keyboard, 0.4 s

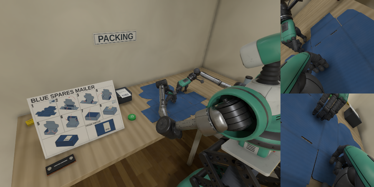R 370 657 1103, -14 98 10, -92 -10 -39, 29, tips 15 17 107, 16 77 107, 6 44 74, -10 41 66, -21 39 60. L 244 639 911, -1 100 2, -79 1 -61, 72, tips 15 -3 124, 21 -89 126, 4 -89 125, -12 -91 122, -28 -92 108. Base. Camera 1456, 2 52 85, 100 -3 0

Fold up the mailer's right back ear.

R> a6 s3 L> f1 z5 index 0 -1 0 middle 0 -1 0
